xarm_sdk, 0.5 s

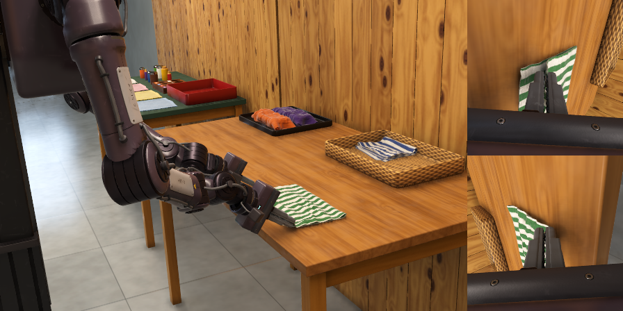R 499 -83 26, 82 0 -58, -58 0 -82, 2. L 525 156 26, 82 1 -58, 58 0 82, 3. Base. Camera -70 -1170 588, 36 88 -30, 92 -39 -6
right.set_servo_cartesian([499.2, -82.5, 26.2, -125.2, 0.3, -89.9])
right.set_gripper_position(13)
left.set_servo_cartesian([524.7, 155.8, 26.0, 125.3, -0.2, 90.5])
left.set_gripper_position(23)
base.move(0.0, 0.0, 0.0)

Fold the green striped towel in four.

right.set_servo_cartesian([499.0, -82.3, 24.9, -125.1, 0.2, -89.9])
right.set_gripper_position(21)
left.set_servo_cartesian([519.2, 156.0, 25.3, 125.2, -0.2, 90.5])
left.set_gripper_position(30)
base.move(0.0, -0.1, 0.0)
